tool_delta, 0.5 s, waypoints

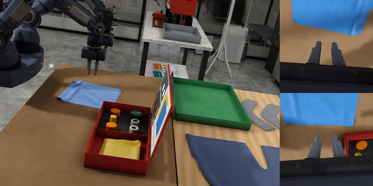R -156 575 1523, 0 100 0, 100 0 -6, 22. L -139 576 1783, 0 100 0, -100 0 6, 22. Base. Camera 1573, 5 39 92, 99 -13 0

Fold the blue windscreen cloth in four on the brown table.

R497474647500500512533 L502502628500500509533 B500500500
